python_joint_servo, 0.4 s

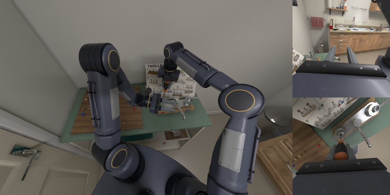R joints -27 59 33 51 -41 92 54, 503 116 1123, 0 0 -100, 1 -100 0, 29. L joints -8 32 -22 129 89 79 -163, 392 37 1099, 23 -97 -5, -97 -23 0, 36. Torso joints 577. Base. Head 25 52. Camera 42 33 1584, 56 26 -79, 43 -90 0
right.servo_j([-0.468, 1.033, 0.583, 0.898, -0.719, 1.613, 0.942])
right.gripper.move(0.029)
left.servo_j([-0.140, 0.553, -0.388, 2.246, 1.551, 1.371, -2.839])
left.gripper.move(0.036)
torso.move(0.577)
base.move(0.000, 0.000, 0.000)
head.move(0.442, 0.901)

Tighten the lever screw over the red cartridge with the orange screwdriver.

right.servo_j([-0.429, 1.058, 0.693, 0.893, -0.808, 1.646, 0.137])
right.gripper.move(0.000)
